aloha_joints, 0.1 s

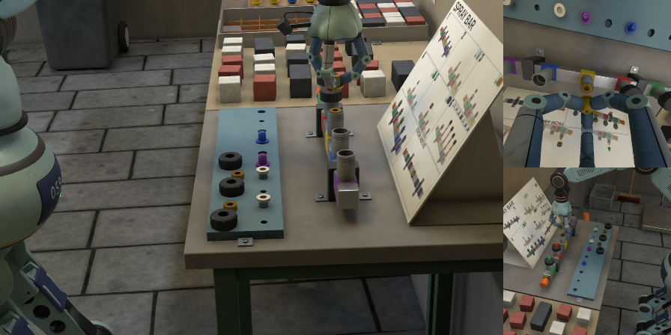R joints -1 37 73 0 63 -68, 593 13 156, 1 0 -100, 35 94 1, 11, tips 0 -14 131, 11 6 132, -11 6 132. Torso joints 282. Base. Camera 447 -1407 647, -1 91 -41, 100 -1 -4
[-0.021, 0.643, 1.267, 0.001, 1.092, -1.191, 0.08, 0.000, -0.014, 0.131, 0.011, 0.006, 0.132, -0.011, 0.006, 0.132, 0.282, 0.000, 0.000, 0.000]

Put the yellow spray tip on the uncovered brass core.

[-0.021, 0.659, 1.278, 0.001, 1.065, -1.192, 0.00, 0.000, -0.009, 0.129, 0.005, 0.003, 0.127, -0.004, 0.002, 0.127, 0.282, 0.000, 0.000, 0.000]
